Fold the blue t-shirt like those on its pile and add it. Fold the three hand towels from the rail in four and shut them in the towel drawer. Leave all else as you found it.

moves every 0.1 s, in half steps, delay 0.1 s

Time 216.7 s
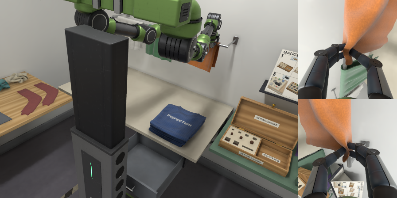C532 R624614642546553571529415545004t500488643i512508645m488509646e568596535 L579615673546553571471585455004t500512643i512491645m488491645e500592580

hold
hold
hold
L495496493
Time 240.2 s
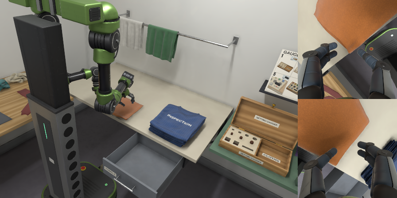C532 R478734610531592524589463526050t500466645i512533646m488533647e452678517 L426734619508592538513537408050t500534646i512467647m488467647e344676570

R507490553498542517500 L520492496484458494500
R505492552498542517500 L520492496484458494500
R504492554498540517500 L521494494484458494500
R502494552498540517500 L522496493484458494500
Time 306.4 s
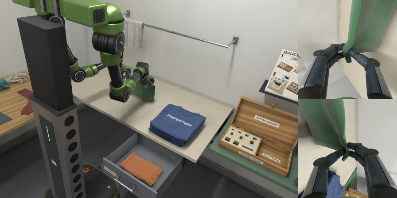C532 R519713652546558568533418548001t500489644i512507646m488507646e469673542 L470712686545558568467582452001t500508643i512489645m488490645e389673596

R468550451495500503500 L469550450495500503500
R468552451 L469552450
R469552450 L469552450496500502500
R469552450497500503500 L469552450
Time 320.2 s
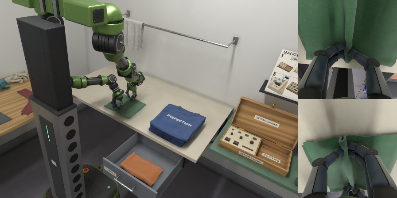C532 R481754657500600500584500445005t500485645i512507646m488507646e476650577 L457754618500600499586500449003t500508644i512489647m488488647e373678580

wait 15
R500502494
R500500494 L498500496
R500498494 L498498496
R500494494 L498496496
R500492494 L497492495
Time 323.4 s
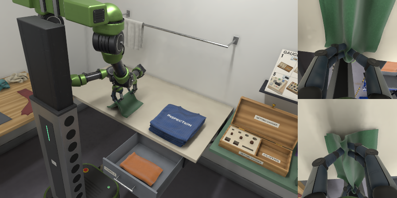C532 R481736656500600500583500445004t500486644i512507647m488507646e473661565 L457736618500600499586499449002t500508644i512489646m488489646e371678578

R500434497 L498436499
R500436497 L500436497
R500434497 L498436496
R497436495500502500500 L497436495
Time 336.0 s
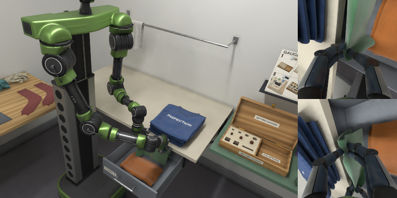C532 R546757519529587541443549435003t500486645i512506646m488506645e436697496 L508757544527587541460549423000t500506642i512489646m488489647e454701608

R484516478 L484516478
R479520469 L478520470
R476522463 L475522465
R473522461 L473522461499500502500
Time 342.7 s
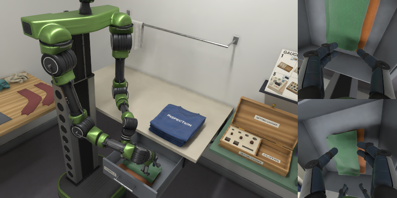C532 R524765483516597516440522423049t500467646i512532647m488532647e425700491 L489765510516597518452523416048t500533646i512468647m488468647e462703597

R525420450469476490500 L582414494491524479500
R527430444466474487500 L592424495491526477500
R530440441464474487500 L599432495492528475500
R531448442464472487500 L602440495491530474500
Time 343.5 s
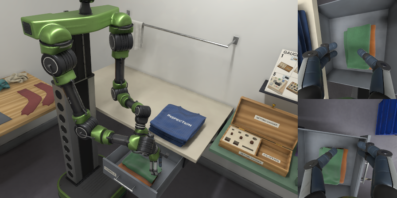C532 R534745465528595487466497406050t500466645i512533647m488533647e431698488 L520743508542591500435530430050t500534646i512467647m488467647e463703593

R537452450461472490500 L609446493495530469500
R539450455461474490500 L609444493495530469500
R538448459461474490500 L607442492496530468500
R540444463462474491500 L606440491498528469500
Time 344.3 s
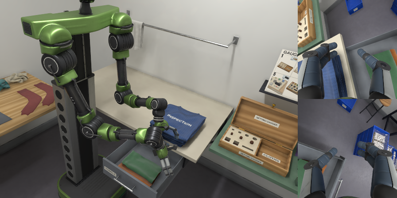C532 R547729451545580460491460409050t500466645i512533647m488533647e440694486 L554724504566572478429550451050t500534646i512467647m488467647e471703584

R541430483464478493500 L600426486502528467500
R541426486463478494500 L598424484505528467500
R542424488463480494500 L594424483506528468500
R542422494461480496500 L592420482507528467500
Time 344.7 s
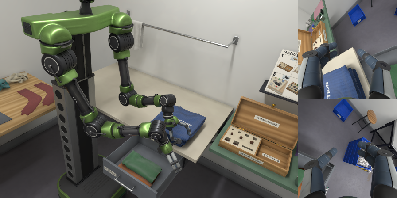C532 R554718448553569452500443418050t500466645i512533647m488533647e444692486 L571713501573560468432563463050t500534646i512467647m488467647e480701578

R542418497461480496500 L589418482507528467500
R541414501461480496500 L588416481507528467500
R541410504461482496500 L587414482510528467500
R539406507462482499500 L584412482512530465500
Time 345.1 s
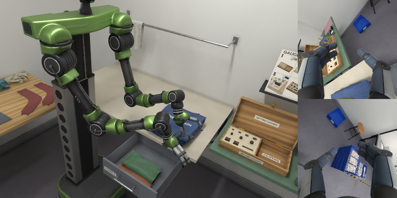C532 R561705447560557445507427432050t500466645i512533647m488533647e450689487 L585700498577548458439576476050t500534646i512467647m488467647e489698572

R539402513462484499500 L581408485513530464500
R537400516460484500500 L577406487514530465500
R535398517460486500500 L572406490516528466500
R531396519460486500500 L566406494517528465500
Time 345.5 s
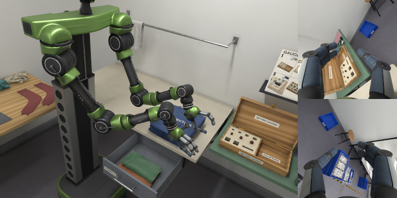C532 R568689449566545440512414450050t500466645i512533647m488533647e455686489 L599686495577537449452587491050t500534646i512467647m488467647e500693567

R529394522462488501500 L561406497519528466500
R526392522463490500500 L557406501522528466500
R522394524465492501500 L550410506522528469500
R517408520469494502500 L539422510519524472500
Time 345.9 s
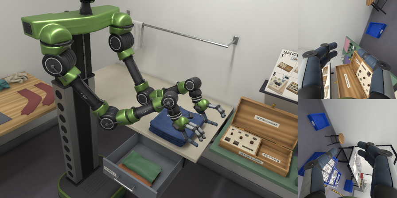C532 R573673452570532436516406470050t500466645i512533647m488533647e462682492 L609671494575529440469595506050t500534646i512467647m488467647e510687564

R511426518476494503500 L528438511515518479500
R505452510 L515460507510512485500
R500474506
hold
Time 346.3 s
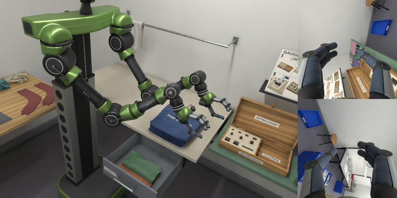C532 R576662454572526435518403482050t500466645i512533647m488533647e466678494 L613662495571525435481597517050t500534646i512467647m488467647e516682562

R496496499498500499500
R496498499 L497496500
hold
hold
hold
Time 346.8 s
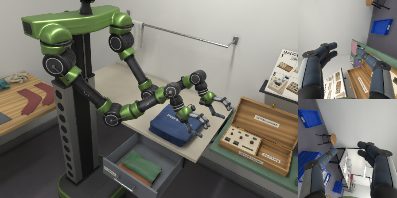C532 R576661454572525435518403483050t500466645i512533647m488533647e467678494 L614661495571525434482597517050t500534646i512467647m488467647e516682562

R496498499 L496498499
R494498498 L494496498
hold
hold
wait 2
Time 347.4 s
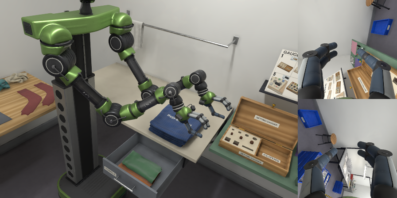C532 R575661454572525435518403483050t500466645i512533647m488533647e466678494 L613661495571525434482597517050t500534646i512467647m488467647e516682562

R497496500 L496496499
R497488500e501488498 L496488499e503486497
R496474499e501474498 L496474499e503474497
R496460499e501458498 L497458500e501458498
R496446499e504446498 L497446500e504446498
R496434499e507438498 L497434500e507438495
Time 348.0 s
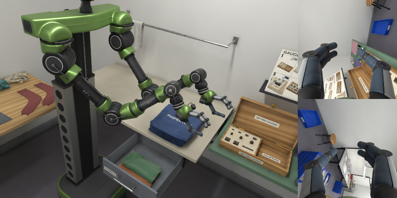C532 R575658454572525435518403483050t500466645i512533647m488533647e466675494 L613658495571525434482597517050t500534646i512467647m488467647e516679562

R497430500e507436498 L497432500e507436495
R497432500e507436498 L497432500e507436495
R497436500e504438498 L497436500e505438497
R497442500e501440498 L496440499e503440497
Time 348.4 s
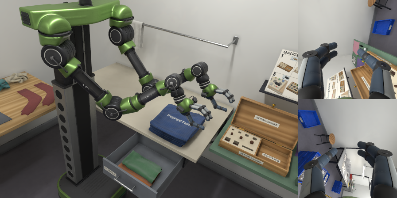C532 R575648454572525435518403483050t500466645i512533647m488533647e467665494 L614648495571525434482597517050t500534646i512467647m488467647e517670562

R496442499e501440498 L496442499e501440498
R496442499e501440498 L496442499e501440498
R496440499e501440498 L497440500e501440498
R497440500e503440500 L497440500e503440497
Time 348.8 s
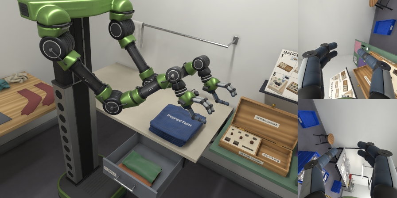C532 R575639454572525435518403483050t500466645i512533647m488533647e467656494 L614638495571525434482597517050t500534646i512467647m488467647e517661562

R497440500e503440500 L497440500e503440497
R497442500e501440498 L497442500e501440498
R496440499e501438498 L496438499e503438497
R496440499e501440498 L496440499e501438498
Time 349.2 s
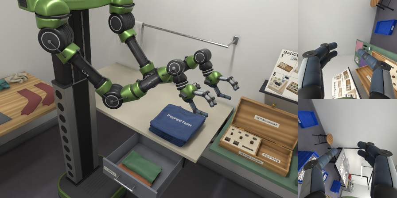C532 R575629454572525435518403483050t500466645i512533647m488533647e467647494 L614629495571525434482597517050t500534646i512467647m488467647e517651562

R496440499e501440498 L496438499e503438497
R496440499e501440498 L496440499e501440498
R497446500e500442500 L497446500e500442500
R497458500e497448500 L497458500e496450502
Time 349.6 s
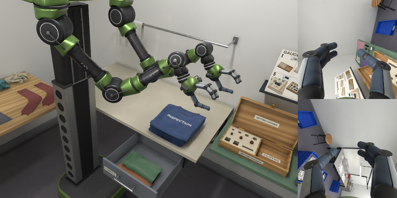C532 R575620454572525435518403483050t500466645i512533647m488533647e467638494 L614620495571525434482597517050t500534646i512467647m488467647e517642562

R497474500 L496472502
hold
hold
hold
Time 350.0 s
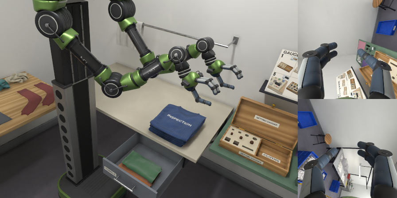C532 R575615454572525435518403483050t500466645i512533647m488533647e466632494 L613615495571525434482597517050t500534646i512467647m488467647e516636562

hold
B500500501
R494496500 L496496499 B499500506
B499500512
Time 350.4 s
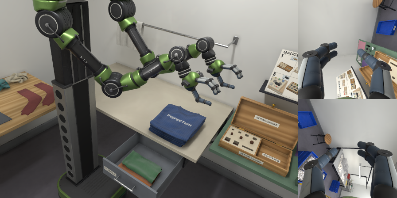C532 R576615454572525435518403483050t500466645i512533647m488533647e467632494 L614615495571525434482597517050t500534646i512467647m488467647e516636562

B498499519
B497499525
B497499531
B496499536
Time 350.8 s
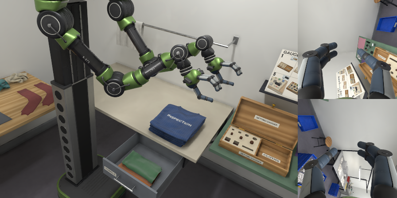C532 R580615463575525439519403484050t500466645i512533647m488533647e469632497 L616615506575525438481597516050t500534646i512467647m488467647e515636568

B495498542
B495498548
B495498553
B494498558
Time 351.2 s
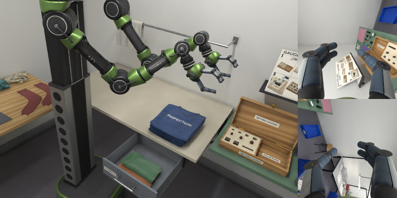C532 R588615484582525449520403486050t500466645i512533647m488533647e474632505 L619615531582525448479597514050t500534646i512467647m488467647e511636580

B493498562
B493497567
B493497571
B493497574
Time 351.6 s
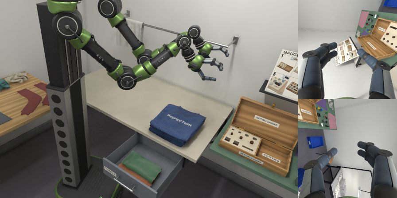C532 R596615518590525464523403490050t500466645i512533647m488533647e480632517 L617615570590525464477597510050t500534646i512467647m488467647e502636598

B492497576
B492497579
B492497582
B491497584
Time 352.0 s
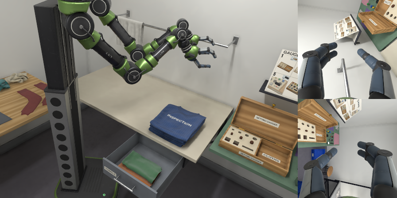C532 R597615560596525486524403496050t500466645i512533647m488533647e484632533 L605615616596525485476597504050t500534646i512467647m488467647e487636617

B491497585
B491497585
B491496586
B491496586
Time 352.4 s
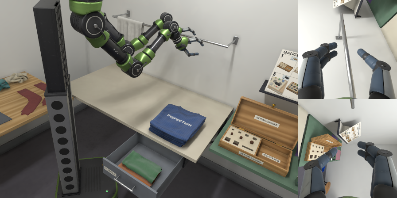C532 R586615607596525511525403502050t500466645i512533647m488533647e484632551 L580615662596525510475597498050t500534646i512467647m488467647e466636634

B491496585
B491497584
B492497583
B492497581
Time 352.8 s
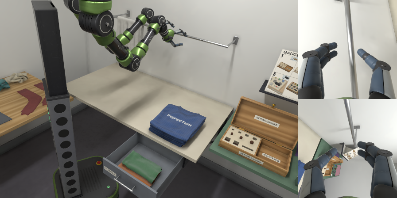C532 R564615648590525535523403508050t500466645i512533647m488533647e479632569 L544615701591525534477597492050t500534646i512467647m488467647e440636644

B492497578
B492497575
B493497572
B493497569
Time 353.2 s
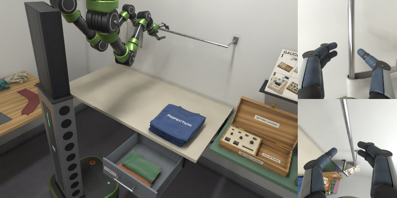C532 R534615682580525555521403513050t500466645i512533647m488533647e471632584 L503615728580525554479597487050t500534646i512467647m488467647e416636648

B493498565
B493498560
B494498555
B495498551
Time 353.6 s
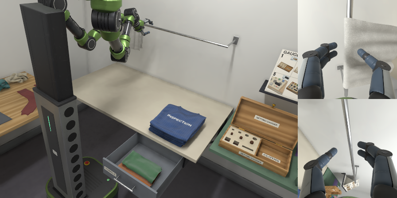C532 R504615703567525570518403517050t500466645i512533647m488533647e461632595 L465615742568525569482597483050t500534646i512467647m488467647e395636647

B496498546
B496498540
B496499534
B497499528
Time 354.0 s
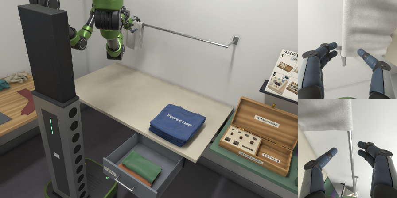C532 R481615714557525578515403520050t500466645i512533647m488533647e453632601 L436615747557525578485597480050t500534646i512467647m488467647e380636643

B498499522
B498500516
B499500509
hold
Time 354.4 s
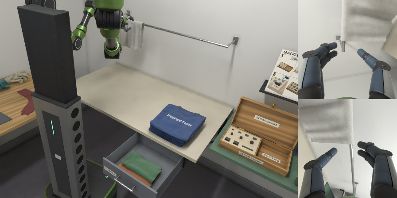C532 R469615718551525582514403521050t500466645i512533647m488533647e449632604 L422615748552525582486597479050t500534646i512467647m488467647e373636641

hold
R504498498 L504498498
R509494505499500502500 L508494507499500502500
R513490516497500503500 L514490517497500503500
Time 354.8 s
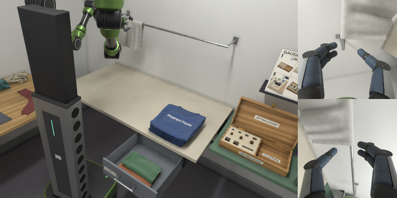C532 R468615719551525583514403521050t500466645i512533647m488533647e449632604 L421615749551525582486597479050t500534646i512467647m488467647e373636641

R524486531493500505500 L525486532493500505500
R534484543488502508500 L537484545488502508500
R543482551482502511500 L544482553482502511500
R548482549478502513500 L548482555478502513500
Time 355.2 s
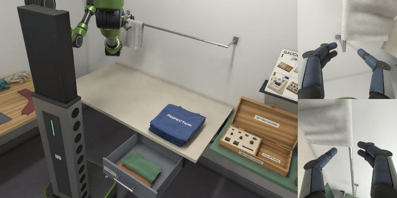C532 R471613723550528582516404524050t500466645i512533647m488533647e450627609 L424613753551528581484596476050t500534646i512467647m488467647e375631646

R544482544477500514500 L546484550477502514500
R541484538476502516500 L542484544476502516500
R535486530476502516500 L535488536476502516500
R530492526476502516500 L532490530476502516500
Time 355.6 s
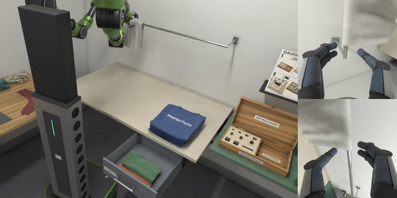C532 R478612731549542577523409535050t500466645i512533647m488533647e455615619 L431612762549542576477591465050t500534646i512467647m488467647e381617656

R526496522476502516500 L527496526476502516500
R523500520476502516500 L523498522476502516500
R518502516480502514500 L517502514480502514500
R512502508484500513500 L511502509484500513500
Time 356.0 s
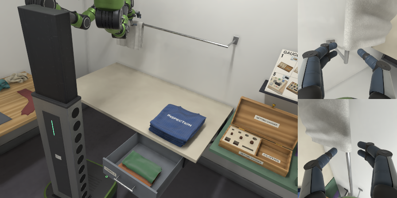C532 R482611736546555569531417546050t500466645i512533647m488533647e459602626 L436612767546556569469583454050t500534646i512467647m488467647e386602664

R507500501
L501498498495500503500
R501498496
R500498497499500502500
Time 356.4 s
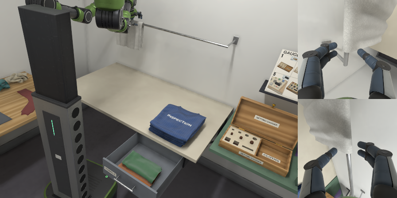C532 R484612737543563565535422552050t500466645i512533647m488533647e461595628 L437612769543563565464578448050t500534646i512467647m488467647e388594666

L501498496
hold
hold
hold
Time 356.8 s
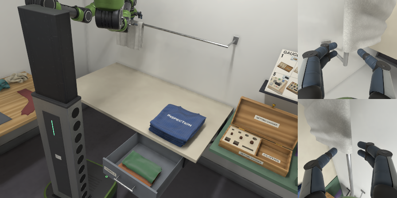C532 R484612737542563565536423552050t500466645i512533647m488533647e461594629 L437612769543563564464578448050t500534646i512467647m488467647e388593667

hold
R498496493 L498496493
L497496492
hold
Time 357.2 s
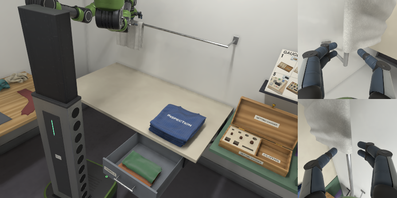C532 R484612737542563565536423552050t500466645i512533647m488533647e461594629 L437612769543563564464578448050t500534646i512467647m488467647e388593666

L497498495
R500498494
hold
hold
hold
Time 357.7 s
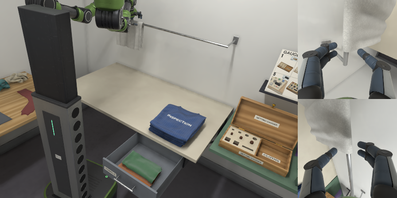C532 R483612737542563565536423552050t500466645i512533647m488533647e461594629 L437612769543563564464578448050t500534646i512467647m488467647e388594666

R504502498 L506502500
R509508502 L513506503
R513510506500502500500 L518510507500502500500
R515512507 L519512509
R513512509 L518512510
